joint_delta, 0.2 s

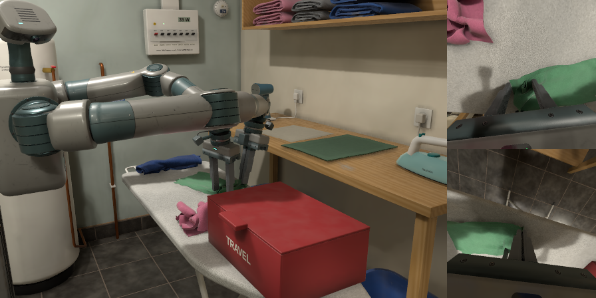R joints 95 20 -102 67 -73 92 37, 686 -136 917, -22 0 -98, 15 -99 -3, 3. L joints 101 -8 -109 75 -79 77 -83, 603 -144 899, 7 7 -99, -30 95 5, 58. Torso joints 665. Base. Camera 38 -1261 1369, 44 86 -25, 89 -46 -2

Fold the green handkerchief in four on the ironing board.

R500500500500500500500501 L498500498501498498501500 B500500500
